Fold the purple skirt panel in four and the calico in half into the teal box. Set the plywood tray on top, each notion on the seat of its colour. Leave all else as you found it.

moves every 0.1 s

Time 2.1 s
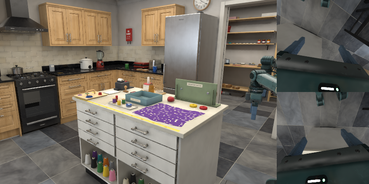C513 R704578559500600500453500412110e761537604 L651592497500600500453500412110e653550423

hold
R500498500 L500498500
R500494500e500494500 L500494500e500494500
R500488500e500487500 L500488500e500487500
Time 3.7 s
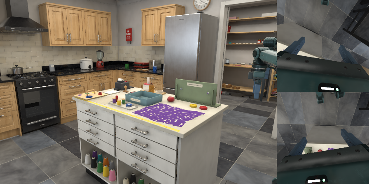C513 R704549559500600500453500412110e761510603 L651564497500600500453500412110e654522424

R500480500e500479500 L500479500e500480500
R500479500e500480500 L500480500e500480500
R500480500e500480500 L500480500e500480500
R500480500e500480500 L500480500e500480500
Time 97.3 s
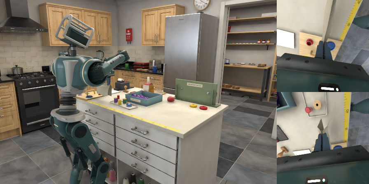C513 R432586689498600504432502427002e470520624 L404587715506600498432503426003e326525712

R523461502503500496500 L522462502502499494500
R536472502503501496500 L534472503503499493500
R547486502504501496500 L546487502503499493500e531486503
R555497501504500496500 L555498502503499492500e539489504
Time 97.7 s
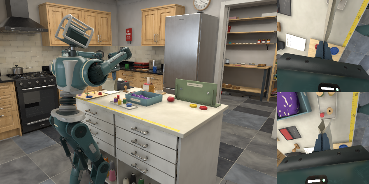C513 R447576690504599510432510427002e475514618 L419577716516599502434512426003e334520712

R559501501504500495500 L558501502503498491500e542493503
R560503501505500495500 L559503502503498491500
R559503500505500495500 L559503502503498491500
R560503500505501495500 L559503501504498491500
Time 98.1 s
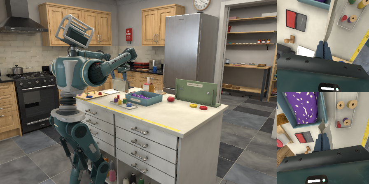C513 R472577690510598517433519428002e484515610 L444578716528596506438523425003e352518713

R560503500504501495500 L559503501504498490500
R560502500504500495500 L559503502503499490500
R560502501505500495500 L559503503503499491500
R560503501505501495500 L559504502504498491500e544506488
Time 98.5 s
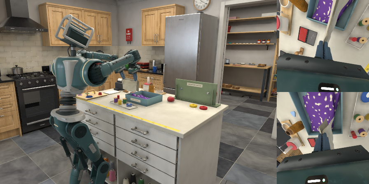C513 R496578691516596523434528430002e491519604 L469579717540591511443534425003e370520711

R560503500504501495500 L559503502504498491500e544507485
R560502500504500495500 L559502502504498490500
R559502501505500494500 L558503503504498490500
R557505501505501495500 L556506503503498491500
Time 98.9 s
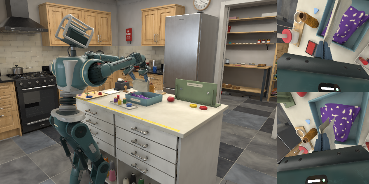C513 R521579691522593529436537433002e494524602 L493580717551584516451544425003e388525703

R551509501504501496500 L551509503503498493500
R540519501502501497500 L539519503503499495500
R527528502501500497500 L526528503502499496500
R513535500 L513535502501500499500
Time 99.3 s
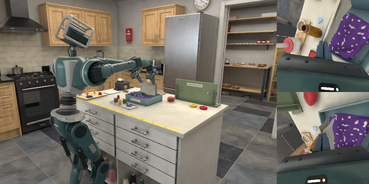C513 R535586691525591532437540434002e494532604 L507587717556581518454549426003e403535694

R504536497500500500500 L504537499500500501500
R495535490498500502500 L494536493500501504500
R488532486497500503500 L487534487499501506500
R482529482496500503500 L481530483498502507500
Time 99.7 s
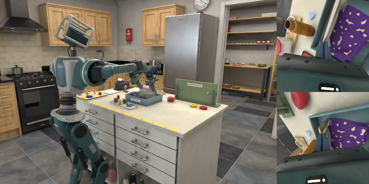C513 R533601687523593530436537433002e497537602 L505602713552584516450545426003e404541693

R480527479496500504500 L478528480498502508500
R478524477495500505500 L477526479498502509500
R478522477495500505500 L477524479497502510500
R478520477495500504500 L476522479497502509500
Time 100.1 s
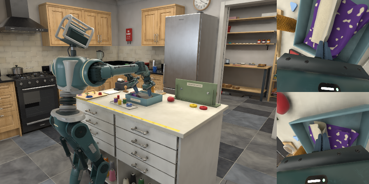C513 R525611678517596524434529431002e500538595 L497612704542590511443536426003e402542695

R479518478496500504500 L477519479498501508500
R482514482497500503500e504496492 L481515483499501507500
R487510487498500502528e502495496 L486511488499501505527
R493505494e501499498 L491507495e499497502
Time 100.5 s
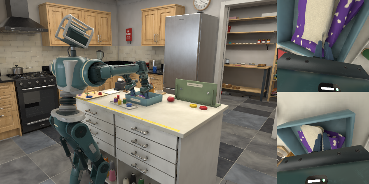C513 R518617671514597520433524429010e502537591 L490617697535593509440530426013e400542697

R496501499499500501500
hold
hold
hold
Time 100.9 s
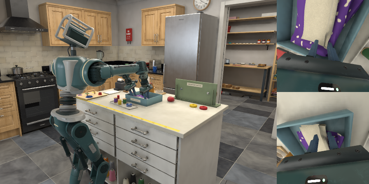C513 R518616671513597519433523429030e502538591 L490618697535593509439530426030e400541697

R499498499 L499498499500500501500
R495488494499500501500 L494488494499500502500
R491476490 L490476490499500503500
R492464491499499500500 L489464494499499503500
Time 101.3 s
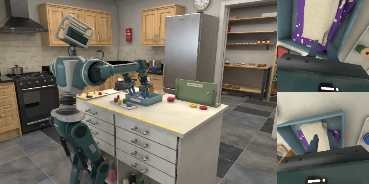C513 R515610668513597518433522429030e503534588 L487611695532594508439527426030e399537698

R498460493499497499500 L487459500498498503520
R503466490499493496500 L474466510494492504500
R505477484498488493500 L457476517491486506500
R506485479498484490500 L444484523489482508500
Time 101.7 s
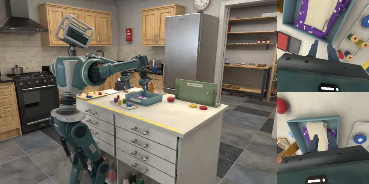C513 R517597663518597519445525421030e504527581 L474598699525597504448516416030e390528703

R506489477498482489500 L439488525487480509500
R507491476498481489500 L437491526486479509500e451493520
R507493476498481488500 L437492525487479509500e450493516
R507495476498481488500 L436493525487479509500e451497513
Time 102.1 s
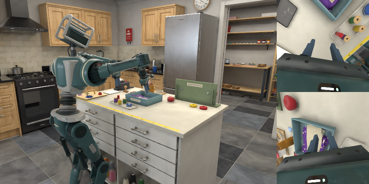C513 R519594653529593523473531409030e506524570 L448594710514599491475495403050e369525712

R507497477498481489500 L436495525487479510500e451501510
R507499477497481489500 L436499526486479510500e452504507
R506501476497481488500 L437500526486479510500
R506502476498481488500 L437501526487479510500
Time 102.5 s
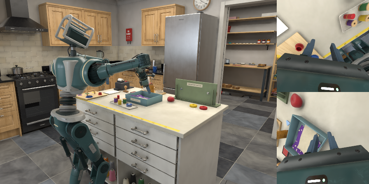C513 R522593643537588529505529404030e506524557 L422593721506597475507474404050e349526715

R506503476498481489500e500513464 L437501525487479509500
R506503477498481489500 L438501525487479509500
R506503477498481488500e496517463 L439501525487479509500
R506503477498481488500e493518463 L440502525487480510500
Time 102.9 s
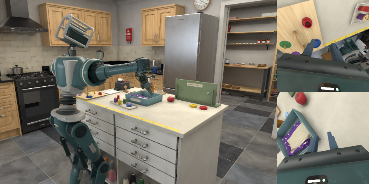C513 R524594633542582538536523410030e505529542 L395593731504591458539460417050e332530715

R505502477498482489500e491517464 L442504525487481509500
R505502480498484491500 L449509522489483508500
R504501484499487492500 L457516518491486507500
R503502488499491494500 L470518513494490505500
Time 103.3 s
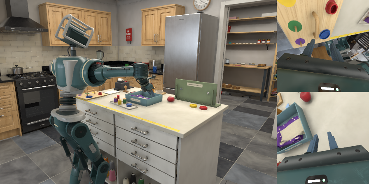C513 R526595625544577546557515419030e501535529 L375598740506584446561454436050e325534713

R502501493499494496500e495509487 L481514509496493503500
R501501497 L491508504
hold
R500500500500500500500 L500500500
hold
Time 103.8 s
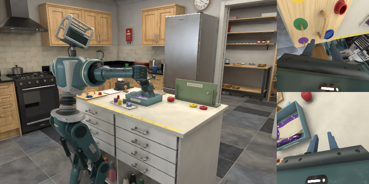C513 R527595624544576547561513422030e500538525 L372600741507583444565454440050e324537713

L500501500
L502506497
L505513494
L507520491
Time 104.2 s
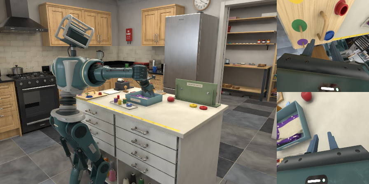C513 R527595624544576547560513421030e500538525 L373604739507583444565454440050e324537713

L509524490
L509526490e507504503
L509524491500499501500
L507517494
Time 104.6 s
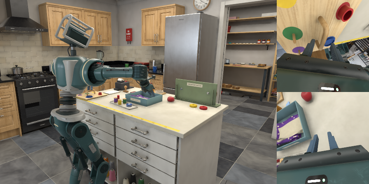C513 R527595624544577547560513421030e500537526 L376614735507583444566454440050e327539714

L504508497500500500500
L501502499
L500500500
hold
L500500500500500500460
L500500500500500500460
L500500500500500500460
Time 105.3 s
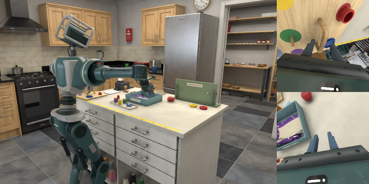C513 R527595624544577547560513421030e500537526 L377615735507583444565454440050e327540714

hold
hold
L500500500500500500462
hold
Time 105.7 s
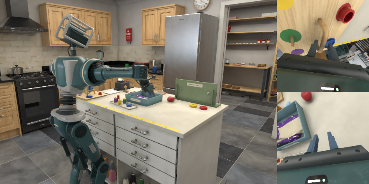C513 R527595624544576547560513421030e500537526 L377615735507583444565454440028e327540714

hold
hold
hold
L500498500
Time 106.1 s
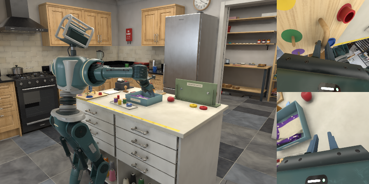C513 R527595624544576547560513421030e500537526 L377615735507583444565454440014e327540714

L500491500
L500482500
L502473498500499500500
L505467495500498500500
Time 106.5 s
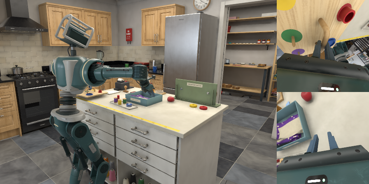C513 R527595624544577547560513421030e500537526 L377609735507583444566454440014e325538714

L513465489500496500500
L520467483500493500500
L529472478499490499500
L536478477499488499500
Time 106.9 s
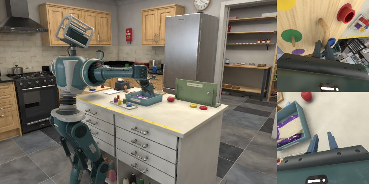C513 R527595624544576547560513421030e500537526 L387595727514583445572454449014e321534712

L544486479500486500500e509491502
L550492482500484500500e516490504
L553496485500482500500
L555498487499482500500
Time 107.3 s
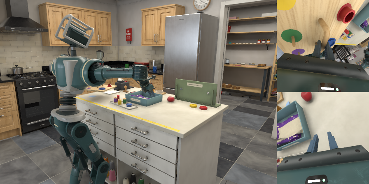C513 R527595624544577547560513421030e500537525 L408592720526583451583454467014e327531713

L555500487499482500500
L556500487500481500500
L556500487501481500500
L555499487500482500500
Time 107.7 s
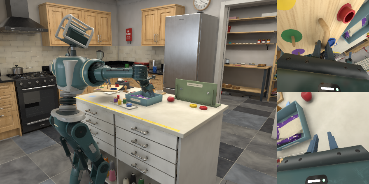C513 R527595624544576547560513421030e500537525 L431592714538583459588454490014e339529715

L555499487500482500500e537488500
L556500488500482500500
L556500488501481500500
L555500489501481500500
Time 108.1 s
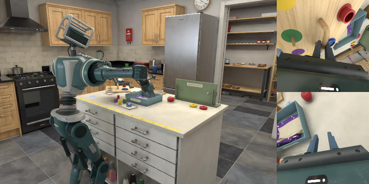C513 R527595624544577547560513421030e500537525 L454593708547583471588455514014e355525715

L555499489500482499500
L555499489500482499500
L555499489501482500500
L555499489501481500500
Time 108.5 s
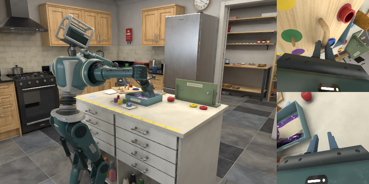C513 R527595624544577547560513421030e500537526 L477593703554583484581455537014e375520709

L555499489501481500500
L554499489501482500500
L554498489501483500500e549507466
L552499488501483499500e545516467
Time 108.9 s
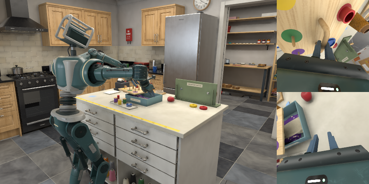C513 R527595624544577547560513421030e500537526 L500593698555583498569455557014e397519695

L546501487501486499500e538522470
L538503487501490499500e531526474
L526504490
L516504493500497499500
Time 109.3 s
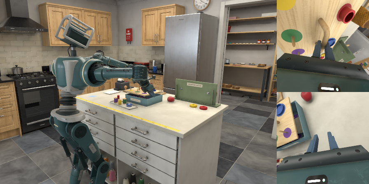C513 R527595624544577547560513421030e500538525 L513595693555583506561454565014e410529684

L507501497
L502500499
hold
hold
L501503498501500500500
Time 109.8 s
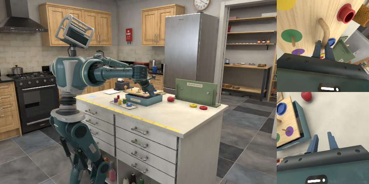C513 R527595624544576547560513421030e500538525 L515595692556583506560454565014e412530682

L502506496e503507499
L502505496e502507500
L501502499
L500503500
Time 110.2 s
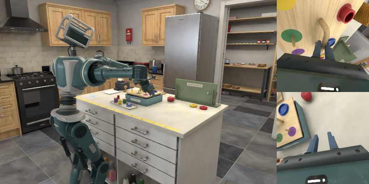C513 R527595624544577547560513421030e500537525 L515597691556583507560454565014e412532682

L499507500
L500510500
L500511500
L500507499
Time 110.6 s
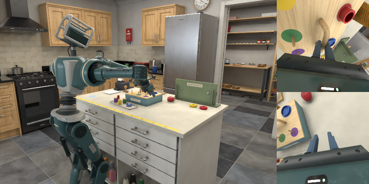C513 R527595624544577547560513421030e500537525 L515601691556583507560454565014e413535682

hold
hold
R500500500 L499503500500500501527
hold
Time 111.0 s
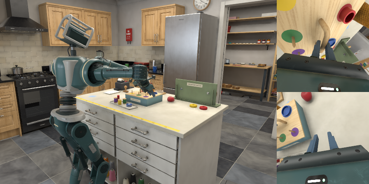C513 R526595624544576547560513421030e500537525 L515602691555583507561454565021e413535681

hold
hold
hold
hold
L500499499
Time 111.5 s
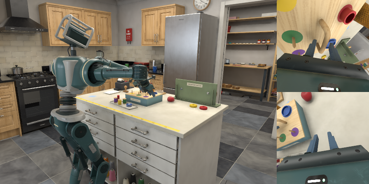C513 R527595624544576547560513421030e500537525 L515602691555583507561454565041e413535681

L497492496
L493482493
R499500500 L488472492
R497501501500499500534 L484468492e484467510
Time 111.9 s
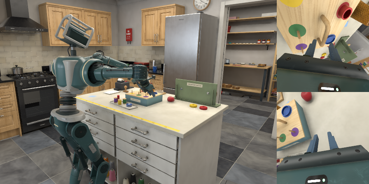C513 R526595624544576547560513421030e500537525 L512593688556583507560454565041e410528683

R491503505498499501500 L477471496500499500500e479466513
R484505508497498501500 L470478504500498500500
R477506513496498501500 L462486515500497500500
R472508515496497502500 L457492523500496501500
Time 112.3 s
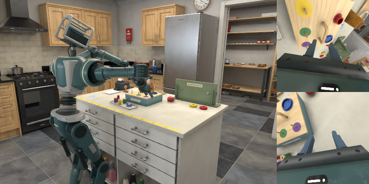C513 R519598628542579545562511423062e502536530 L498585691556582510558453567041e400514689

R469510517495496502500 L454495526499496501500
R468511517494497502500 L453497527499496500500
R468510517494497502500 L452497527500496500500
R467510517495496503500e507493534 L452497527500496501500
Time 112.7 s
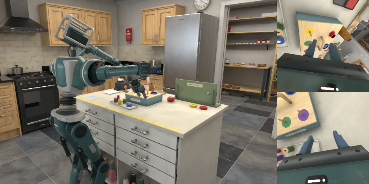C513 R506602635537584540566506425064e506535543 L479583703555583512554453570041e384504697

R468510517495496503500 L453496526500496501500e457492517
R468510517495497502500 L453497526500496501500e451504523
R468510517495497502500 L453497527500496500500e446515526
R467510517494496502500 L453497527500496500500e443523524
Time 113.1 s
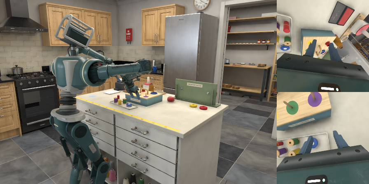C513 R492606642532588535570503428064e508532559 L459582714554583516550453573041e363505706

R468510517494496502500 L453496526500496500500e443528520
R469510516495497502500 L455496525500496500500e445531515
R475507513496498502500 L464497521500497500500e457526509
R482505509497498502500 L475499515500498501500e472517504
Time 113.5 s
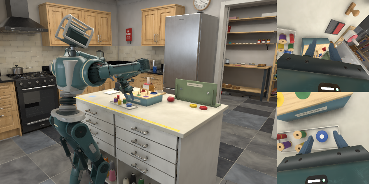C513 R481610648529591530573500431064e507533575 L442580724553582518546453576041e341516712

R492503504 L488499507e487506501
Le496501500
R500500500 L500500500
hold
R500501500
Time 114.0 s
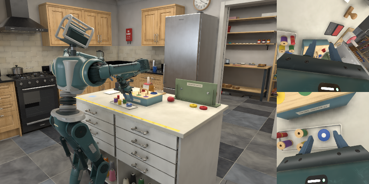C513 R479610649528591529573500432064e506533577 L440580725553583519546454576041e338518713

R500511500
R500521499
R499526499
R499525499
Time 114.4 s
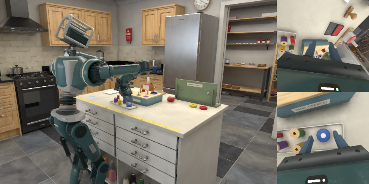C513 R479616649528591529573500432064e506537579 L440580725553583519546454576041e338518713

R499518500
R499509500
hold
hold
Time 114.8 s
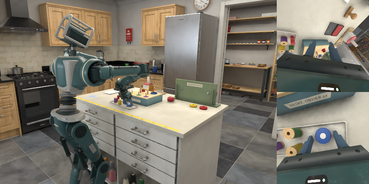C513 R479622649528591530573500432064e506541580 L440580725553583519546454576041e338518713

R500500500500500500478
hold
hold
hold
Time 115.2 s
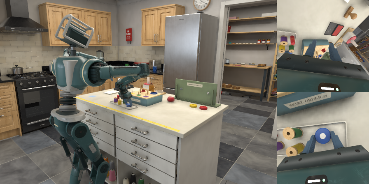C513 R479622649528591530573500432047e506541580 L440580725553583519546454576041e338518713

hold
hold
R501497500500500500494
R502484501
R506469505e501479493
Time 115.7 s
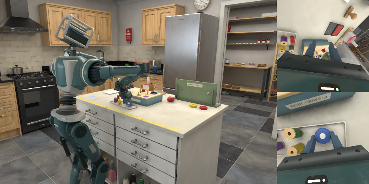C513 R479620649528591530573500431046e506539579 L440580725553583519546454576041e338518713

R516461513e500475493
R525462521e498478497
R533465526e498482498
R535468528e497486502
